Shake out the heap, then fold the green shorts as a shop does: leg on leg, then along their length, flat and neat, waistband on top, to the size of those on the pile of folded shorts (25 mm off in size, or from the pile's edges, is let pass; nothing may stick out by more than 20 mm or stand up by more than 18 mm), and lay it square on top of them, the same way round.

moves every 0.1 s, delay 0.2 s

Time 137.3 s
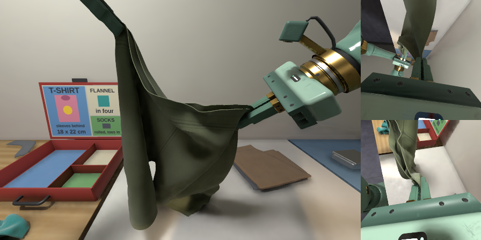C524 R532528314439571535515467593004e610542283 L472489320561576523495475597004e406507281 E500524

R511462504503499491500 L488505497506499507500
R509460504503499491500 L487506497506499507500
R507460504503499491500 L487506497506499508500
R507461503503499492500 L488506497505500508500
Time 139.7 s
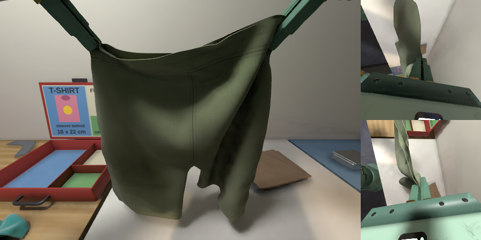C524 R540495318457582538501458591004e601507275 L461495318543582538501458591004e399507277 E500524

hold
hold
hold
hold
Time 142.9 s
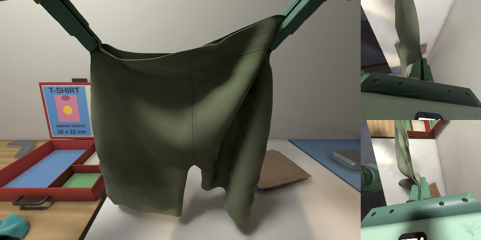C524 R540495318457582538501458591004e601507275 L461495318543582538501458591004e399507277 E500524

hold
hold
hold
hold
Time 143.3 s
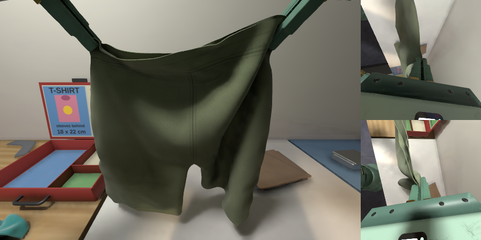C524 R540495318457582538501458591004e601507275 L461495318543582538501458591004e399507277 E500524

hold
hold
hold
hold
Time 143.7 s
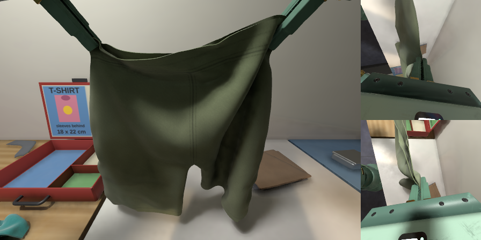C524 R540495318457582538501458591004e601507275 L461495318543582538501458591004e399507277 E500524

hold
hold
hold
hold
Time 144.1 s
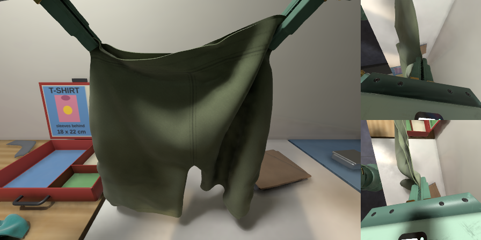C524 R540495318457582538501458591004e601507275 L461495318543582538501458591004e399507277 E500524

hold
hold
hold
hold
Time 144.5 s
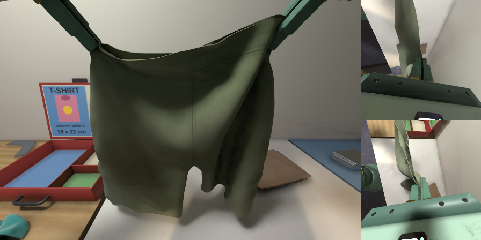C524 R540495318457582538501458591004e601507275 L461495318543582538501458591004e399507277 E500524

hold
hold
hold
hold
hold
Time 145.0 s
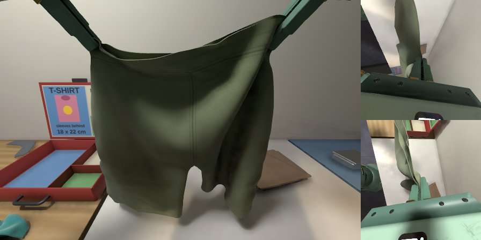C524 R540495318457582538501458591004e601507275 L461495318543582538501458591004e399507277 E500524

hold
hold
hold
hold
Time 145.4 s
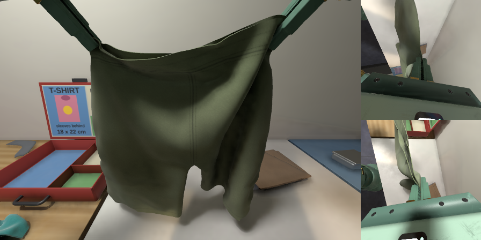C524 R540495318457582538501458591004e601507275 L461495318543582538501458591004e399507277 E500524

hold
hold
hold
hold
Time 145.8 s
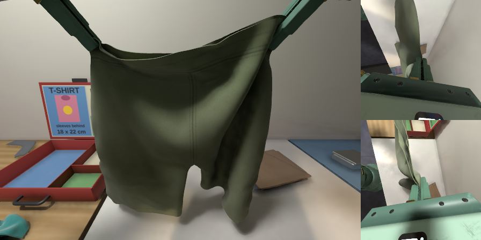C524 R540495318457582538501458591004e601507275 L461495318543582538501458591004e399507277 E500524

hold
hold
hold
hold
hold
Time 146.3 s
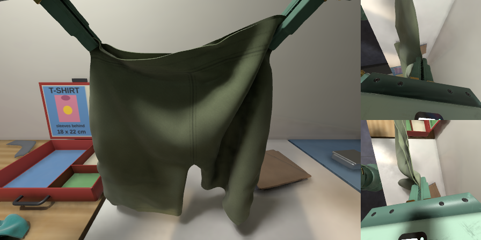C524 R540495318457582538501458591004e601507275 L461495318543582538501458591004e399507277 E500524

hold
hold
hold
hold
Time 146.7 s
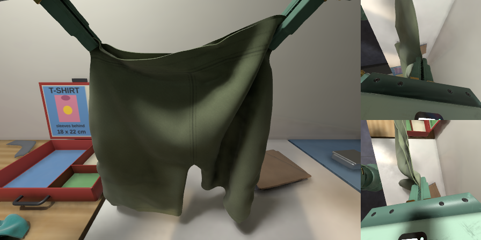C524 R540495318457582538501458591004e601507275 L461495318543582538501458591004e399507277 E500524

hold
hold
hold
hold
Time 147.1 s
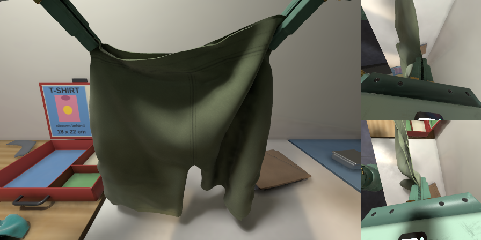C524 R540495318457582538501458591004e601507275 L461495318543582538501458591004e399507277 E500524

hold
hold
hold
hold
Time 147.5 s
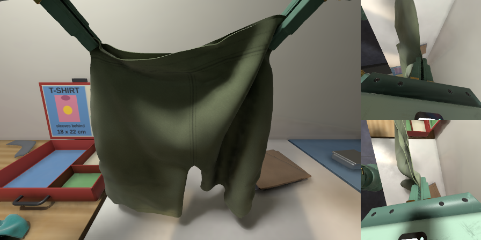C524 R540495318457582538501458591004e601507275 L461495318543582538501458591004e399507277 E500524

hold
hold
hold
hold
hold
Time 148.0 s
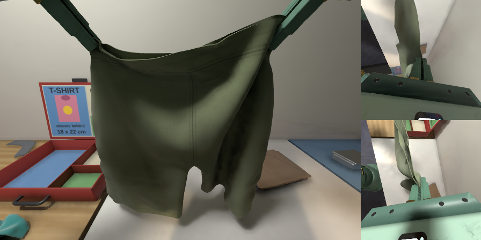C524 R540495318457582538501458591004e601507275 L461495318543582538501458591004e399507277 E500524

hold
hold
hold
hold
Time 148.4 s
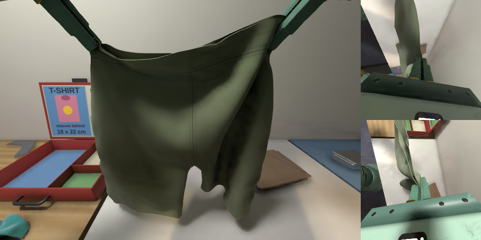C524 R540495318457582538501458591004e601507275 L461495318543582538501458591004e399507277 E500524

hold
hold
hold
hold
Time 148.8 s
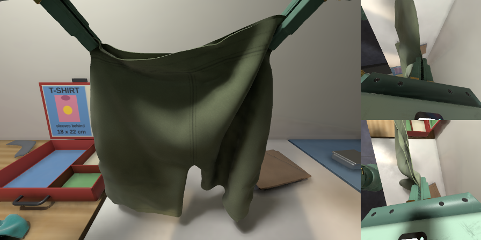C524 R540495318457582538501458591004e601507275 L461495318543582538501458591004e399507277 E500524

B499500500
B493500500
B482500500
B470500500
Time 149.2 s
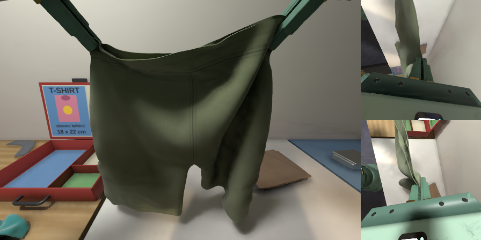C524 R540495318457582538501458591004e601507274 L461495318543582538501458591004e399507275 E500524

B459500500
B450500500
B443499500
B438499500
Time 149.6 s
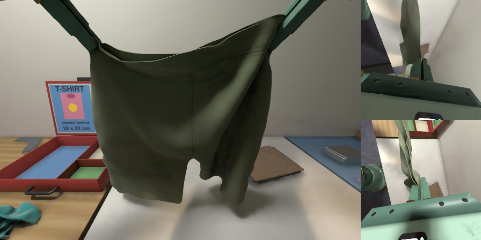C524 R540495318457582538501458591004e601507272 L461495318543582538501458591004e399507273 E500524

B437500500
B437500500
B439500500
B445500500
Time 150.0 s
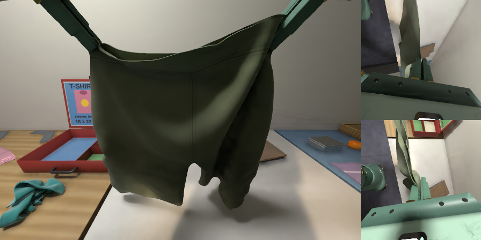C524 R540495318457582538501458591004e601508272 L461495318543582538501458591004e399507273 E500524

B453500500
B462500500
B473500500
B486499501
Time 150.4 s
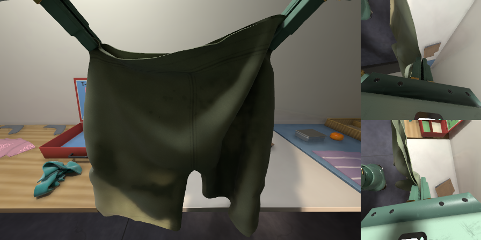C524 R540495318457582538501458591004e601508274 L461495318543582538501457590004e399508275 E500524

hold
R500500502500500500500
R500499500
hold
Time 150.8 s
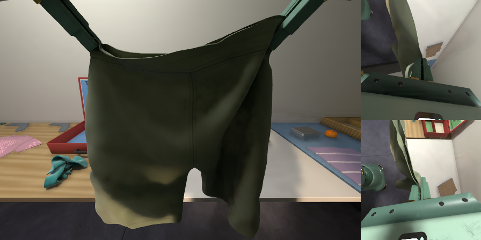C524 R540495318457582538501458591004e601507275 L461495318543582538501458591004e399507277 E500524

hold
hold
hold
hold
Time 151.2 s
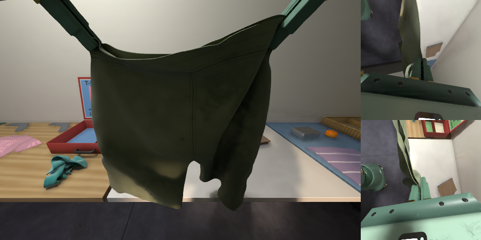C524 R540495318457582539501458591004e601507275 L461495318543582538501458591004e399507277 E500524

hold
hold
hold
hold
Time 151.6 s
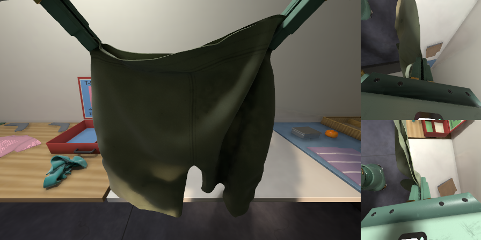C524 R540495318457582538501458591004e601507275 L461495318543582538501458591004e399507277 E500524

R500501499 L500501499
R501509497499501499500 L499508497499500502500
R502519495497501497500 L498517495497499503500
R503530494495501495500 L497528494495498505500
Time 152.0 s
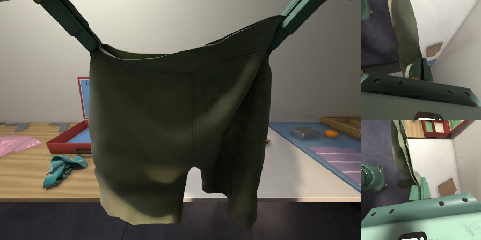C524 R540496318458582538501458591004e602508275 L461496318543582538501458591004e399508277 E500524

R503539492494502494500 L496536492494498506500
R503543491493502494500 L496540491493498507500
R504543490493502493500 L495539490493498507500
R504542490493502493500 L495539490493498507500
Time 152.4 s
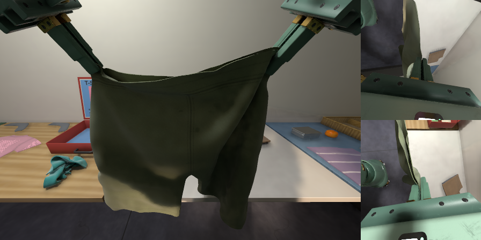C524 R541510315465588533501465593004e607515276 L460509316536588532501465594004e394513276 E500524

R504543490492502493500e506519505 L496539490493498507500
R504543491492502493500 L496539491493498507500
R504541491493502494500 L496538492493498507500
R503533492495501495500 L496530492494498505500
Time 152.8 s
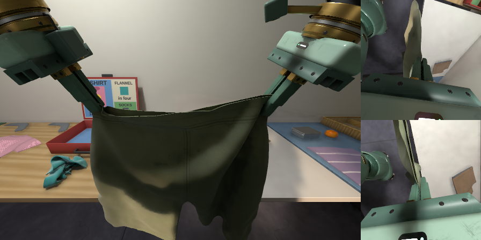C524 R543530311476594524500475597004e610523278 L458527312525594524502475597004e390518276 E500524

R503523493496501496500 L497521494496499504500
R501511496 L498510497
R500503498499500500500 L499503498499500501500
R500499499 L500499499
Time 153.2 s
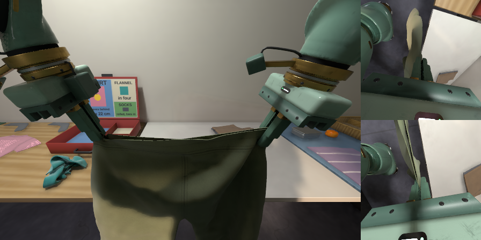C524 R544543309483597518501482598004e611528278 L457539309518597518501482598004e389521276 E500524

hold
hold
hold
E500504
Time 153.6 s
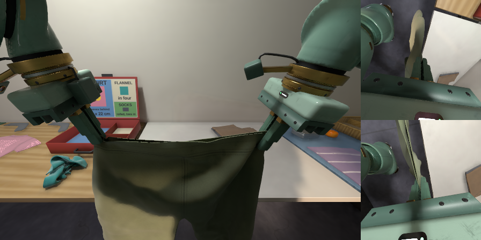C524 R544543309483597518501482598004e611528278 L457539309518597517501482598004e389521276 E500524

E500523
E500553
E500579
E500589
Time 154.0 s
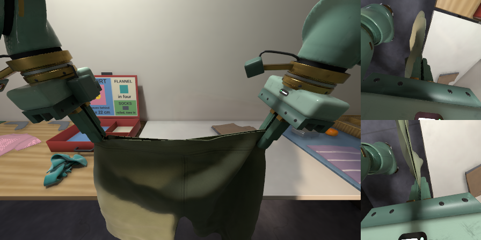C527 R544542309483597518501482598004e611527279 L457538309518597517501482598004e389520276 E500527

E500576
E500548
hold
hold
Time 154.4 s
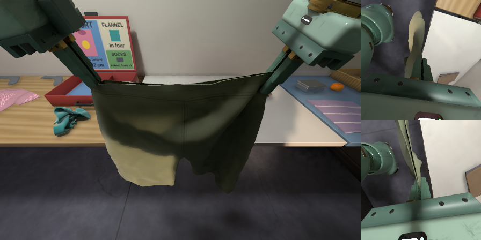C547 R544535311483597518501482598004e611520281 L457531312518597517501482598004e389512279 E500547

hold
hold
hold
hold
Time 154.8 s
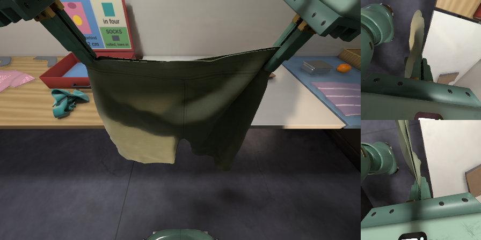C550 R544534311483597518501482598004e611519281 L457530312518597517501482598004e389511279 E500550

hold
hold
hold
hold
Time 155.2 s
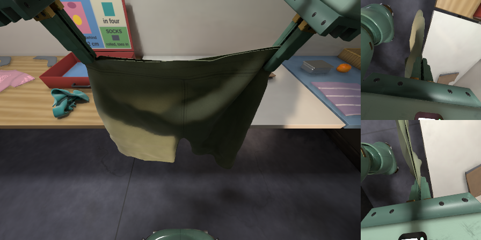C550 R544534311483597518501482598004e611519281 L457530312518597517501482598004e389511279 E500550

hold
hold
hold
hold
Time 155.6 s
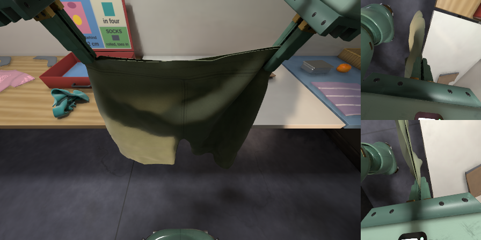C550 R544534311483597518501482598004e611519281 L457530312518597517501482598004e389511279 E500550

hold
hold
hold
hold
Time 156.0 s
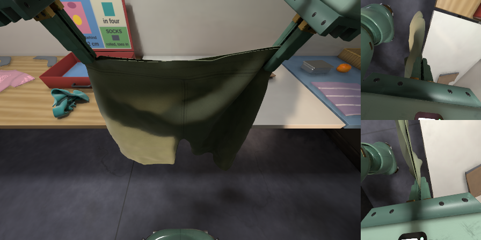C550 R544534311483597518501482598004e611519281 L457530312518597517501482598004e389511279 E500550

hold
hold
hold
hold
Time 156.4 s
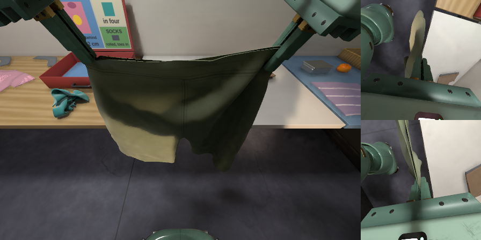C550 R544534311483597518501482598004e611519281 L457530312518597517501482598004e389511279 E500550

hold
hold
hold
hold
